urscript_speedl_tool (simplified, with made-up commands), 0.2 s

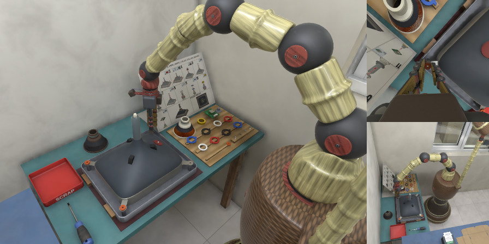R -110 755 895, 0 100 0, -5 0 -100, 18. Base. Camera 834, 3 63 77, 100 -5 0

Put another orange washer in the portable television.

speedl(in_tool([0.001, 0.000, 0.046, 0.00, 0.00, 0.00]), a=5)
rq_move(224)
set_base([0.000, 0.000, 0.00])
